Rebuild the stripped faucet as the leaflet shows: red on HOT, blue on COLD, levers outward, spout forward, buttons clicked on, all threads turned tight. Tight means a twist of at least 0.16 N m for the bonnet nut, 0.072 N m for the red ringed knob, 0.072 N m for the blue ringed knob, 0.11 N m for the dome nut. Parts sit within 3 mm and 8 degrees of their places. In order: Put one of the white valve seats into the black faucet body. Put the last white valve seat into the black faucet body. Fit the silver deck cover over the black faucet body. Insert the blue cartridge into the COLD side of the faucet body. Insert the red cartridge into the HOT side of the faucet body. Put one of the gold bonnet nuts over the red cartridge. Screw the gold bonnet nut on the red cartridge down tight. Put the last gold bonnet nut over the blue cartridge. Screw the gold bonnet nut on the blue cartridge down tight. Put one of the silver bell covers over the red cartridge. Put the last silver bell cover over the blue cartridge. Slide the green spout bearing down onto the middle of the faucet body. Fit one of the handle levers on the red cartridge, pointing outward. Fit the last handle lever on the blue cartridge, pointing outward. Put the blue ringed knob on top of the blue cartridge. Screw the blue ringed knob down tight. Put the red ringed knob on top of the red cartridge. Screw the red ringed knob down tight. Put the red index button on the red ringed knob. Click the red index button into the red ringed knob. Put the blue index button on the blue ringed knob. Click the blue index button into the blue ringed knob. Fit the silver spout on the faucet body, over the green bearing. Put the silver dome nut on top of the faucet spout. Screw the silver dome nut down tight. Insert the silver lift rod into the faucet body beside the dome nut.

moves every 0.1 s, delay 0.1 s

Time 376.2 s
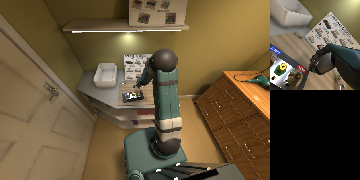C552 R511675394500600502482498598012t515530624i524555625m507559626e528549318 E488552

R495491467499497500500
R497504481
R498510493t501513497i498495499
Rt501511497m499494497
hold
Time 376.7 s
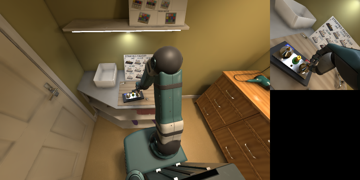C552 R509675384500600502480498598012t515530625i524556626m507559626e527546313 E488552

Ri499495498
hold
hold
R500501501500501501500
R500502502500503502500
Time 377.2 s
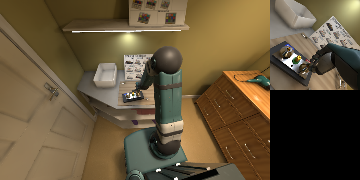C552 R509675384499600501481498598012t515530625i524556626m506559626e527546314 E488552

R500502503500503502500
R500503503500503502500
R500505502500502502500
R500508501500502501500
R500506500
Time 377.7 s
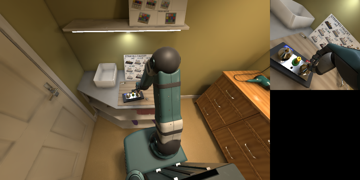C552 R509677386496600501485498599012t515530625i524556626m506559626e527548316 E488552

hold
hold
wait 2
R500503500
R500505500499499499500
R500506500
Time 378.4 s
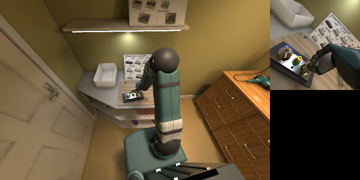C552 R509679386496600501485498599012t515530624i524556626m506559626e526549317 E488552

R500505500500500500500
hold
hold
hold
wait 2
R500501500t500505499i500497499m500497499
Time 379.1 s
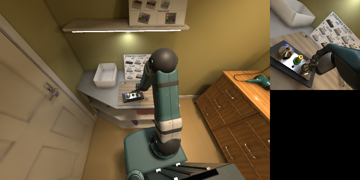C552 R509680385496600501485499599012t515530624i524556626m506559625e526550318 E488552

Rt499500500i500499500m500499500
Rt500498500i500502500m500502500
Rt500496500i500505500m500504500
Rt500492499i501513499m500510499
Ri500512500m500509500
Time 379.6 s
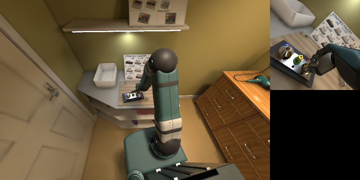C552 R509681385496600501485499599023t515525625i524562626m506563625e526550318 E488552

Rt500499500i499508500m500506500
Ri499502500
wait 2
Rt500501500
hold
R500495500
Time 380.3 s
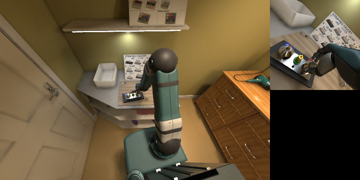C552 R509681385496600501485499599030t515524625i524569625m506569625e526550318 E488552

R499486501
R493484508500498500500
R481489521500496499500
R471497532499494499500
R466503536500494499500
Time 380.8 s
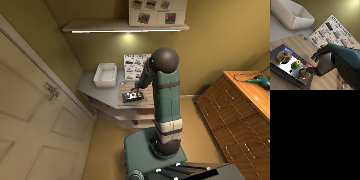C552 R505675390497600501482498598030t515525625i524569625m506569625e525548317 E488552

R465506534500494499500
R464507532500494499500
R461507532501494500500
R460507531501494500500
R460507529501494499500
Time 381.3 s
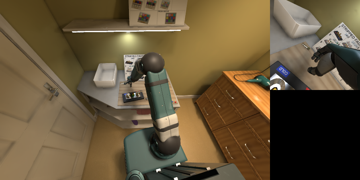C552 R487678408499600500471500596030t515525625i524569625m506569625e517559326 E488552

R459507528501494499500
R460509526501494500500
R462511523500495500500
R471513517500496500500
R483514510
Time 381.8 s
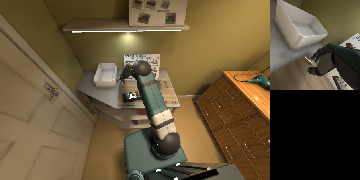C552 R466683422500600499461501592030t515525625i524569625m506569625e508574335 E488552

R493512504
hold
hold
hold
hold
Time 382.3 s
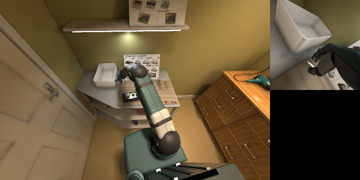C552 R462687425500600500459500591030t515525625i524569625m506569625e505580337 E488552

hold
Rt500505500i500495500m500495500
hold
Rt500505500i500495500m500495500
Rt500505500i500495500m500495500
Rt500504500i500495500m500495500
